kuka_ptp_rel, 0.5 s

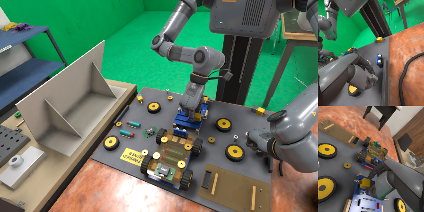R joints 43 29 -56 107 23 -96 76, 553 -21 77, -12 0 -99, 98 -15 -12, 9, tips 15 28 123, 25 62 125, 6 45 64, -14 42 57. L joints 57 39 -48 57 102 -105 -112, 575 225 33, -5 -2 -100, 74 67 -5, 0, tips 17 -36 123, 25 -59 124, 6 -45 64, -14 -43 56. Torso joints 594. Camera 992 162 595, -56 -45 -69, -53 84 -12

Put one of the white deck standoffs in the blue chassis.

R: PTP_REL {A1 -0.54, A2 0.01, A3 -1.90, A4 -0.78, A5 -3.79, A6 0.80, A7 2.08}
R: GRIP(0.0)
L: PTP_REL {A1 -0.02, A2 0.04, A3 0.01, A4 0.12, A5 0.02, A6 0.01, A7 0.08}
